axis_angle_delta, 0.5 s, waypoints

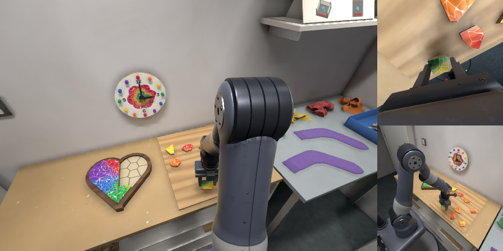R 382 -90 65, -1 0 -100, -28 -96 0, 52. Base. Camera 22 124 710, 73 -26 -63, -34 -94 0

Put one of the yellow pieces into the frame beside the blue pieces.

position: 5.0 11.2 1.4; rotation: 0.00 0.00 1.00 32.7; gripper: 4.2
base: 0.0 0.0 0.0
